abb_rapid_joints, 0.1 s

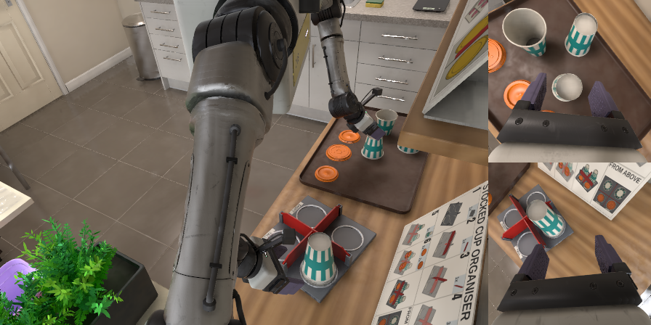R joints 13 68 -115 127 -65 -57 -78, 88 -251 209, 59 38 -71, 55 -84 0, 79. L joints 10 62 -83 104 -26 -64 -52, 274 413 115, 61 33 -72, 47 -88 0, 72. Torso joints 652. Base. Camera 190 -671 896, -27 71 -65, 96 26 -11
T_ROB_R: MoveAbsJ [12.9,68.0,-115.2,126.9,-65.4,-57.0,-77.9], vmax, fine, tool0;
T_ROB_R: g_MoveTo 78.7;
T_ROB_L: MoveAbsJ [10.2,61.7,-82.6,103.6,-26.3,-63.6,-51.9], vmax, fine, tool0;
T_ROB_L: g_MoveTo 72.2;
Set_torso [651.9];
Set_base [0.0,0.0,0.0];

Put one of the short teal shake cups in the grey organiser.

T_ROB_L: MoveAbsJ [10.4,59.5,-82.4,99.6,-26.8,-61.8,-51.3], vmax, fine, tool0;
Set_base [0.0,0.1,0.0];
